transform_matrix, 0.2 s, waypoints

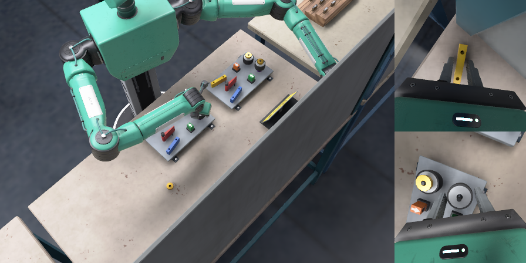R 390 111 935, -22 19 -96, 69 72 -1, 59. L 625 659 881, 19 19 -96, 71 -71 0, 28. Camera 1210 -255 2420, -44 19 -88, 48 87 -6
right matrix: -0.690 0.690 -0.219 0.390 0.663 0.724 0.192 0.111 0.291 -0.012 -0.957 0.935; gripper: 0.059
left matrix: 0.682 0.706 0.191 0.625 0.680 -0.709 0.190 0.659 0.269 0.000 -0.963 0.881; gripper: 0.028

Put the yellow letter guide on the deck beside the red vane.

left matrix: 0.682 0.706 0.191 0.625 0.680 -0.708 0.190 0.658 0.269 0.000 -0.963 0.881; gripper: 0.000
